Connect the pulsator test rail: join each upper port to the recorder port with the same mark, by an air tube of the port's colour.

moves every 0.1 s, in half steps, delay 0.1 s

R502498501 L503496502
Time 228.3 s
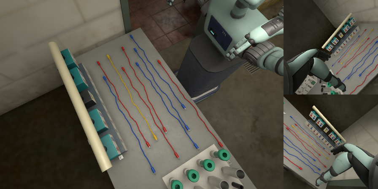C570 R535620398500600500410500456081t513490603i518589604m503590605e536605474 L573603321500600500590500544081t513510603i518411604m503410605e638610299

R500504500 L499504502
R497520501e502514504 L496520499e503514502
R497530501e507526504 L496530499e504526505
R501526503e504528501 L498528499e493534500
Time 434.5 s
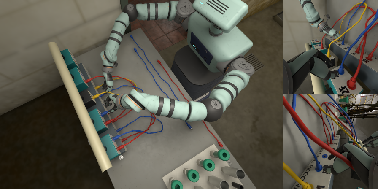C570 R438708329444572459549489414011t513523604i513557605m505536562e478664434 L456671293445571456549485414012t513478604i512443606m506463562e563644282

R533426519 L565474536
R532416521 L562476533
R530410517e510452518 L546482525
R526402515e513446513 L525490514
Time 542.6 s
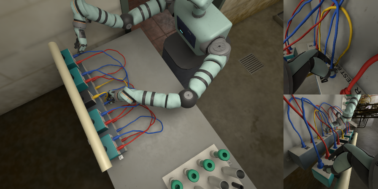C570 R407672374434571475550515414012t513522604i513556606m505536562e471681432 L442719314445571456549485414004t514473604i514449605m505464559e549672305

L508490505t499505500
L507480504t500501500i500499500m500500501
L507466504m500500501
L507460504t500499500
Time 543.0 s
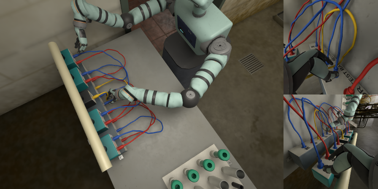C570 R407672374435571475550515415012t513522604i513556606m505536562e471681433 L444714316445571456549485414013t513478605i513443605m505464562e550669304

L507462504i500501500
L505476503
hold
hold
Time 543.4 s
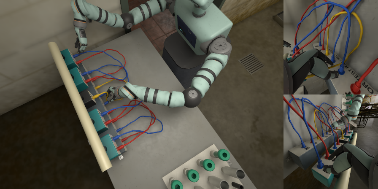C570 R407672375434571474550515414012t513522604i513556606m505536562e471681433 L445709316445571456549485414012t513478605i513443605m505464562e551667304

hold
L503508502t500498500i500501500
L502520501
L500526500t500499500e490514508
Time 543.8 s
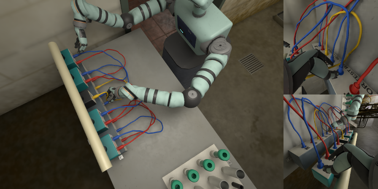C570 R407672375434571474550515414012t513522604i513556606m505536562e471681432 L444711316445571456549485414011t513477605i513444606m505464562e551667304

L500526500i500501500
L502524501501500498500
L502522501t500497500i500503500
L502512504t500494500i500506500
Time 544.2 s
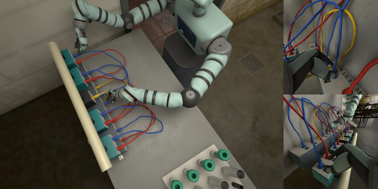C570 R407672375434571474550515414012t513522604i513556606m505536562e471681433 L444718315445571456549485414010t513477605i513445606m505464562e550670304

hold
Lt501494498i501507498
L503494499t500498500i500503500
L498494499i500502500
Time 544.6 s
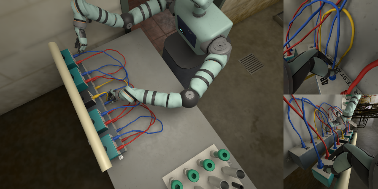C570 R407672375434571474550515414012t513522604i513556606m505536562e471681433 L444719315445571456549485414001t513471604i513451605m505464562e549671305

L497494498
L497496498
L497496498
L495496497
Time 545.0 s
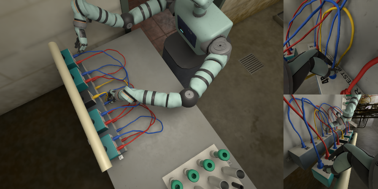C570 R407672375434571474550515414012t513522604i513556606m505536562e471681433 L443719315445572456549485414001t514471605i513451606m505464562e549671305

L493496493t499495498i501506498
L491496492t499486495i503515495m500500498
L491496496t500477491i504524490m500500497
L493496496t501475489i505525488
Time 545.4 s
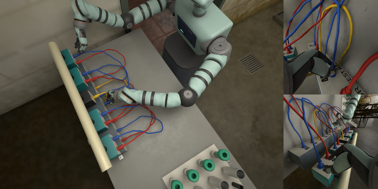C570 R407672374434571475550515414012t513522604i513556606m505536562e471680433 L442719314446572457549485414000t515470604i514451606m505463562e548672306

L496494495m500500497
L498492496501498503500m500500497
hold
Lm500500497
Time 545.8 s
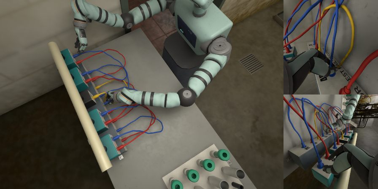C570 R407672375434571474550515414012t513522604i513556606m505536562e471680433 L441720313445572457549485414000t516466603i514454605m505463558e547673307

hold
L497490498
L495488497m500500498
L492486495
hold
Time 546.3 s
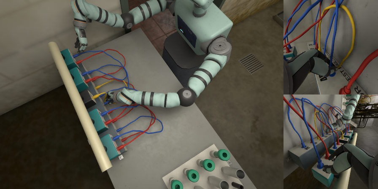C570 R407672375434571474550515414012t513522604i513556606m505536562e471680433 L441720313445572457549485414000t517466603i514454605m505463555e547673307

L497488498i504521489m500500499
L507488507t498488495i503514493m500500501
L519488515t496501500i500501499m500500502
L520488518t496511501i498490500m500500508
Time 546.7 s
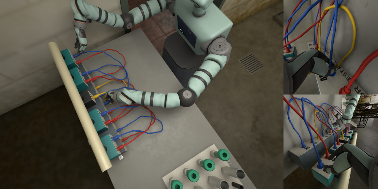C570 R406672374435571475550515415012t513522604i513556606m505536562e471680433 L442720313445571456549485414000t516465603i517457604m506463555e548673306

L515486514t497513502i497486502
L510486511t497513501i497487501
L507490504i497492500
L506480502t499502500i498498500
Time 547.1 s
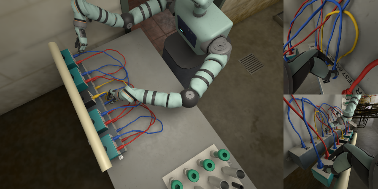C570 R407672375434571474550515414012t513522604i513556606m505536562e471681433 L444717315445571456549486414014t513479605i513442605m506463562e549671305

L507466504t500499500i500501500
L508460505i501503500
L507462504
L505476503t500499500
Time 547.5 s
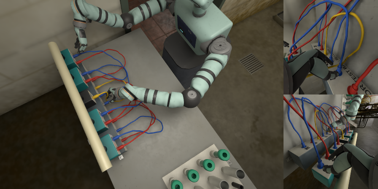C570 R407672374434571474550515414012t513522604i513556606m505536562e471681433 L444711316445571456549486414013t512479605i513443605m506463562e550668304

hold
hold
hold
L501506503t500499500i499501500e492502505
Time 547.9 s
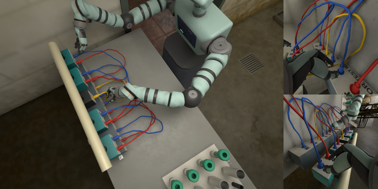C570 R407672374435571475550515414012t513522604i513556606m505536562e471681433 L445710316445571456549486414012t512478605i513444605m506463562e551667304

L501516503t501494499i501505499
L502522501497500501500t500499500i500501500
L502522501t501492498i501507498
L502522501t500502500i500498500
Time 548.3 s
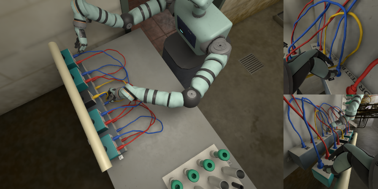C570 R407672374434571474550515414012t513522604i513556606m505536562e471681432 L444715316445571456549485414007t513475604i513447605m506463562e550668304

L502520501t500499500i500500501
L502510501500502500500t499499501i499500501
L503500502
Lt500498500i500503500
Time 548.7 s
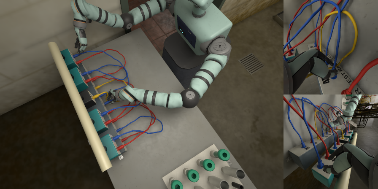C570 R407672374434571474550515414012t513522604i513556606m505536562e471681432 L444718315445571456549485414006t513473604i513447605m506463562e550670304

L501494503t501494498i501507498
L497494501t500498500i500501500
L497496498t501495499i501505499
L497498498t501487496i502511496m500500498
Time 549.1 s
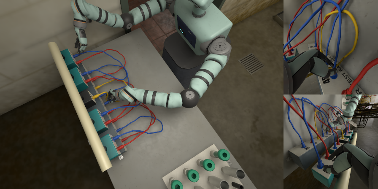C570 R407672375434571474550515414012t513522604i513556606m505536562e471681432 L444718315445571456549485414000t513470604i513451605m506463562e549671304

L497498498t501490497i502510497m500500497
L494500494t499495499i500504499
L491500492i500504499m500500498
L488498490
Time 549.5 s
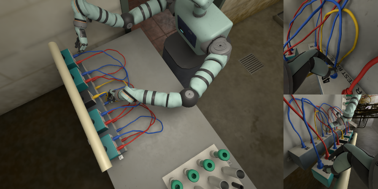C570 R407672375434571474550515414012t513522604i513556606m505536562e471681432 L443718315445571456548485414000t515469604i514452605m506463559e549671305

L486500488
L487502487
L487502484
L489504488
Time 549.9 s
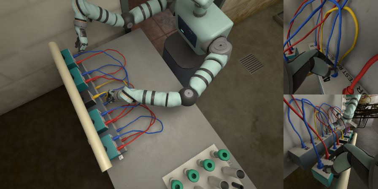C570 R407672375434571474550515414012t513522604i513556606m505536562e471681432 L442718314445571457548485414000t516469604i514452604m506463559e547672306

hold
hold
hold
L488504485
L485504483
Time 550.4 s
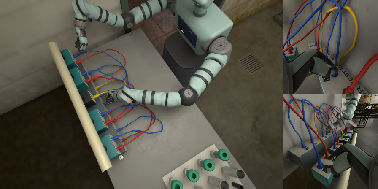C570 R407672375434571474550515414012t513522604i513556606m505536562e471681432 L442718314445571457548485414000t516469604i514453604m506463559e547673306

hold
L487506487
L499506497t495498499i500503499m500500501
L513506509t493504500i500498500m500500502
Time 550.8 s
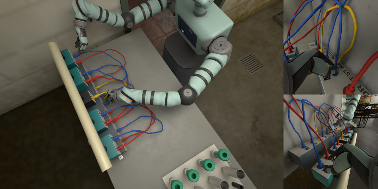C570 R407672375434571474550515414012t513522604i513556606m505536562e471680432 L441717314445571457548485414000t520469604i513450605m506463559e546673307

L512504510t495508500i500495500m500501503
L510498507t498508500i500494500
L510492507t498507500i499494500m500500502
L510488507t499503500i499495500
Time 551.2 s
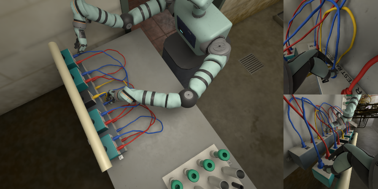C570 R406672374435571475550515415012t513522604i513556606m505536562e470681432 L442718315445571456549485414007t513475604i513446605m506464561e549672305

L508476505
L508464505i500499500
L507460504i500501500
L505464503e498480503
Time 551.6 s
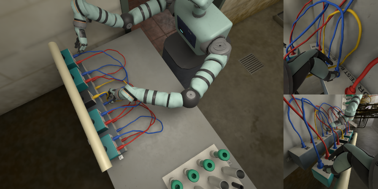C570 R407672374434571474550515414012t513522604i513556606m505536562e471681432 L444713316445571456549485414013t512478604i512442605m506463562e550668304

L505476503
Li500501500
hold
hold
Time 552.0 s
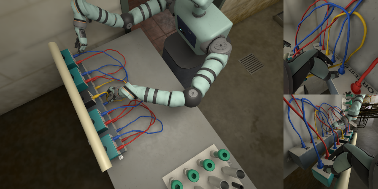C570 R407672375434571474550515414012t513522604i513556606m505536562e471681433 L445709316445571456549485414012t512478604i513443605m506463562e551665304

R515492510 L511486502
R531486518 L519470503
R552480530 L532448502
R566474538 L542430501
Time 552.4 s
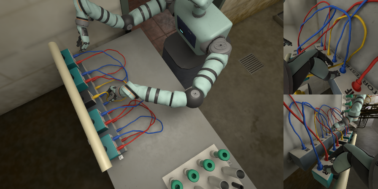C570 R411670377434571474550515414011t513522604i513556606m505536562e471683433 L447705316445571456549485414012t512478604i513444605m506463562e552664303

R560476537e506524502 L543416504
R545482530e504514501 L536408507
R525488516 L528402509
L525400514
